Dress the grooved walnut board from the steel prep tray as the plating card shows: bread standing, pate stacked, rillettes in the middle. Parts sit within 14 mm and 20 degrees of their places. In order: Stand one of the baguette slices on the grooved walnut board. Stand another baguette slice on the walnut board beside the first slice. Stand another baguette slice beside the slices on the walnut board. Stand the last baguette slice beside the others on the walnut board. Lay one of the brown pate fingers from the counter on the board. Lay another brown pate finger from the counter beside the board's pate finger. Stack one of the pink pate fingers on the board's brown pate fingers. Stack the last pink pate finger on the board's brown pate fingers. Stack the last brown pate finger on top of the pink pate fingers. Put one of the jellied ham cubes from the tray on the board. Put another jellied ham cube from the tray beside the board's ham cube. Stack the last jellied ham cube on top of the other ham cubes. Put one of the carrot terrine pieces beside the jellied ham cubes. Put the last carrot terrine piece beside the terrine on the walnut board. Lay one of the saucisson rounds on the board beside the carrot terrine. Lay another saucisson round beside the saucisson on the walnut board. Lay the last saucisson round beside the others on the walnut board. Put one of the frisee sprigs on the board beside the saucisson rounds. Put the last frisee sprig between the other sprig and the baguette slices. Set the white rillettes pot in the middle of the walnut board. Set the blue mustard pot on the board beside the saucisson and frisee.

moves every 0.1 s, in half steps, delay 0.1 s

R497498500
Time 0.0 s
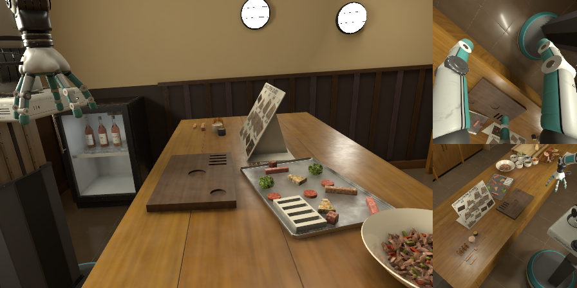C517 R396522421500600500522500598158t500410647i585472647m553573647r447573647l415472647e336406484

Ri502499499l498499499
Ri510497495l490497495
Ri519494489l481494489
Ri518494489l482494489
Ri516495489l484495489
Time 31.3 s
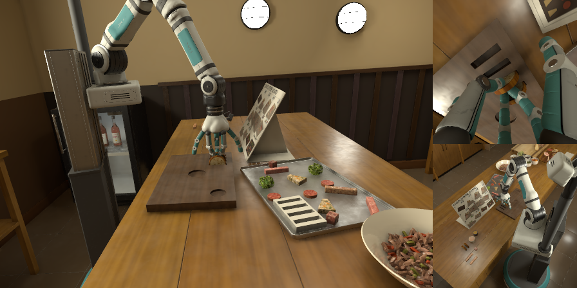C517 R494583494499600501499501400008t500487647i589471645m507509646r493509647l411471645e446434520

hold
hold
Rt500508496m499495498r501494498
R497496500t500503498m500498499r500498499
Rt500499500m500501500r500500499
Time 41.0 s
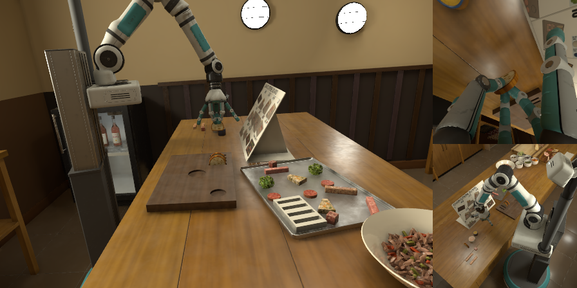C517 R495569567500597475501475403008t500487647i600467640m507510646r494509647l410471645e441423567

R497500393
R497500393496502499500
R499498394
R498498398497500500500
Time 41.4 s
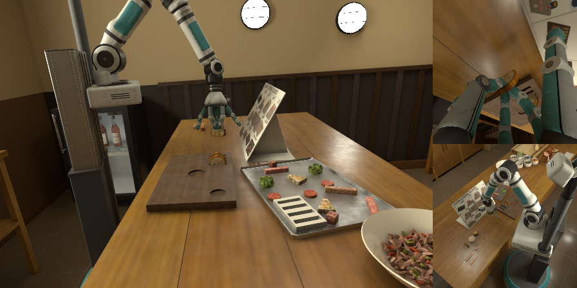C517 R495569543500597474500474403008t500487647i600467640m507510646r494509647l410471645e441422556

R498500403r503491495l501500500
R498504406496500499500
R499506411
R496510419
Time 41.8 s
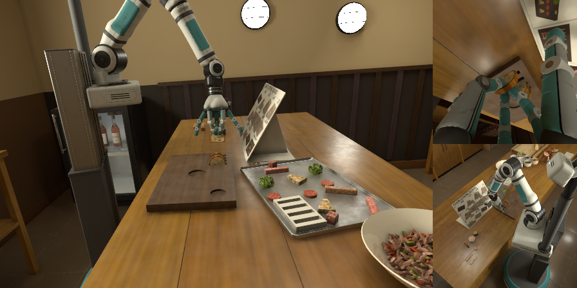C517 R495570521500596473500473404008t500487647i600467640m507510646r494509647l411471645e442423545

R498516427
R498522440
R497528463
R499530484
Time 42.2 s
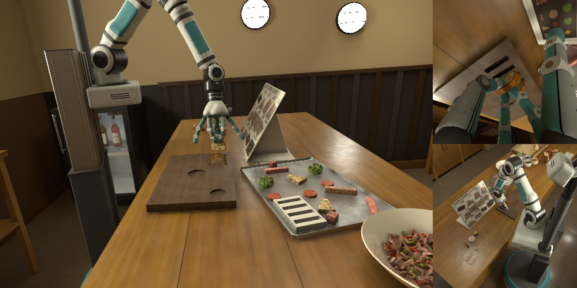C517 R494574505499596472501472404008t500487647i600467640m507510646r493509647l411471645e444426536

R498518496
R497504500
R497498500498500499500
hold
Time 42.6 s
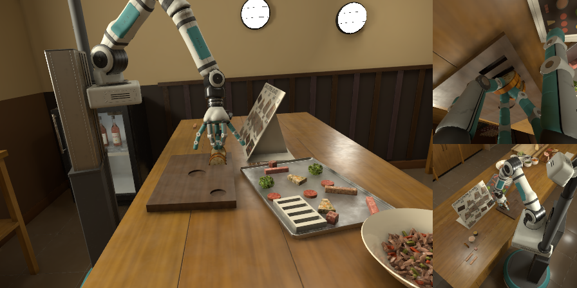C517 R494578503499596472500472404008t500487647i600467640m507510646r493509647l411471645e447429535

hold
hold
hold
R499498502m498494497
hold
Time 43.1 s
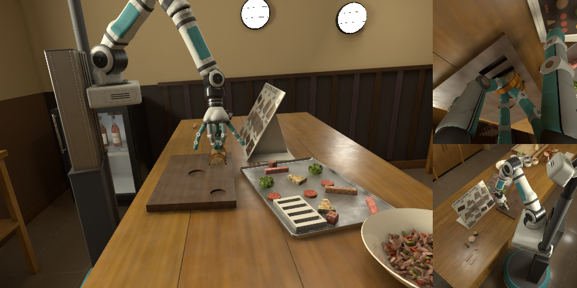C517 R495578503500596471500471404008t500487647i600467640m507510646r493509647l411471645e447429535

hold
hold
R495502504499500502500
R493504507498500503500
R494506508
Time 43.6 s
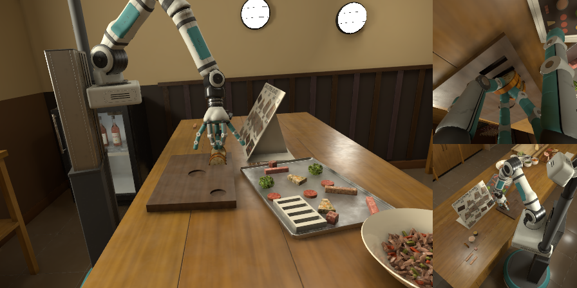C517 R494578504499596471501471404008t500487647i600467640m508510646r494509647l411471645e447429535

R497506508
R498506506504500501500
R497504500509500501500
R496504492517500500500
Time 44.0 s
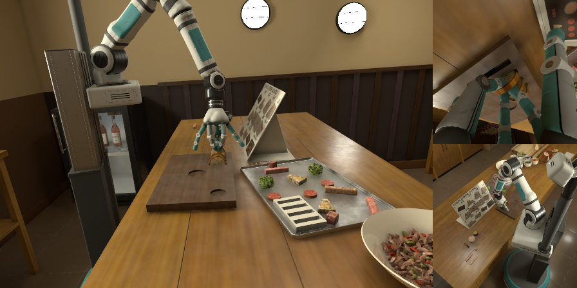C517 R494580505498596471501471404008t500487647i600467640m508509646r494509647l411471645e448430536

R498504486526500499500
R498504482528500498500
R497506483530500499500
R498506486526498499500
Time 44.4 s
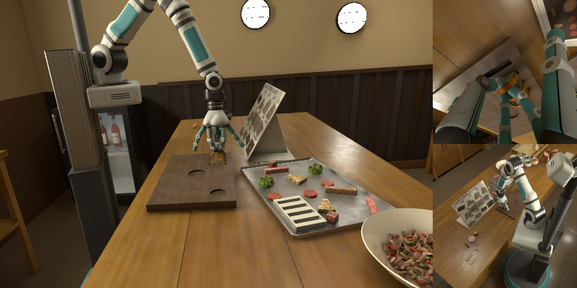C517 R494581503498599487501487401008t500486647i600467640m508509646r494508647l411471645e447431529

R500504490518498498500
hold
R497500500503500500500
hold
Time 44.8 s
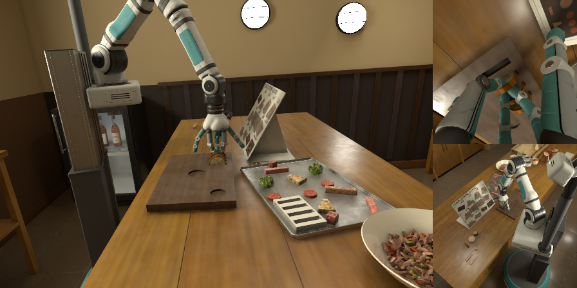C517 R494583501499600501501501400008t500486647i600467640m508509646r494508647l411471645e446433524

hold
R497496500t499508496m498496498r502494497
Rt500503499m499499499r501498499
Rt500499500m500501500r500501500
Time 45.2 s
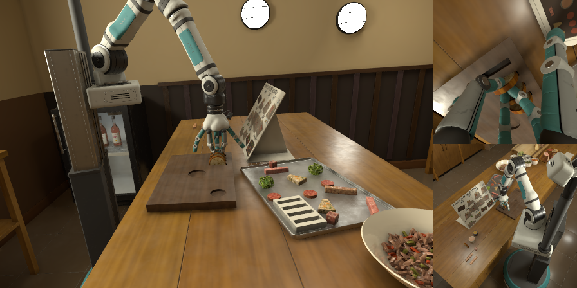C517 R494582501499600501501501400008t500486647i600467640m508509646r494508647l411471645e446433523

hold
Rm501500500r499500500
Rt500499500m501501500r499501500
Rt500497500i501500499m502502500r498503500l498499499
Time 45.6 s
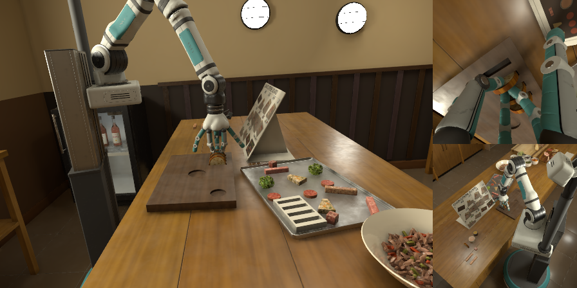C517 R494582501499600501501501400011t500485647i600467640m508511647r493510647l411471645e446433523

R498486499t500495499i505499496m503504500r495506499l491497495
R498468499t500497499i509497493r496505499l487496492
R496450512t500499500i509497493l487496492
R497434535t500501500i506498495m500501500r499501501l486495490
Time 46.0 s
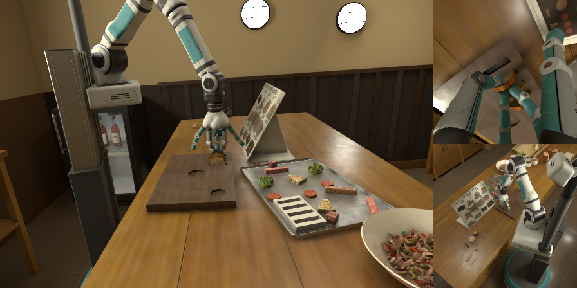C517 R494579501499600501501501400020t500481647i601467639m511514646r490514646l404469641e445431524

R499436560t500501500i504499496m500501500r499501501l489496492
R498452582500502500500t500499500i506498494l494498496
R499470595m501501500l496499497
R500482600l497499498
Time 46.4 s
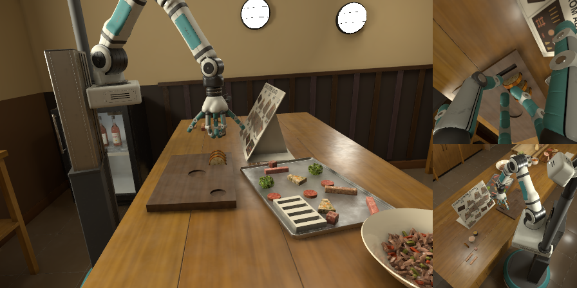C517 R494567513499600501501501400022t500481647i608465633m511515647r488516647l390464632e438422533

R499490602t500499500m501501500r500501500
R498494604
R498496604t500499500m501501500r499501500
R498498604501502498500
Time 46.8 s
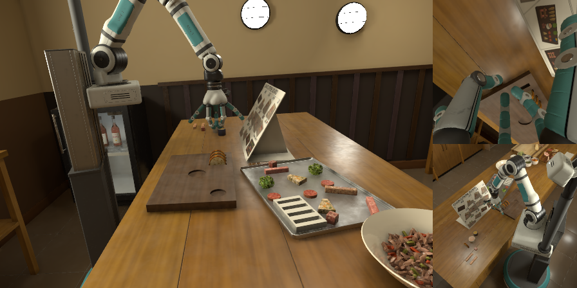C517 R494564536499600501501501400024t500480647i612464629m512516647r488516647l387463629e436418545

R499498605t500499500m501501500r499501500
R499498605m500501500
R499500605t500499500m500501500
R499500602
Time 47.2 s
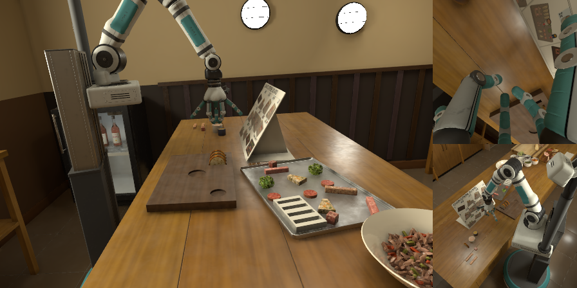C517 R494564560500600500500500400026t500479647i612463629m513517647r487517647l387463629e436418556

R499498602t500499500m501501500r499501500
R500498603
R499498605500502500500t500499500m501501500r499501500
R500498603
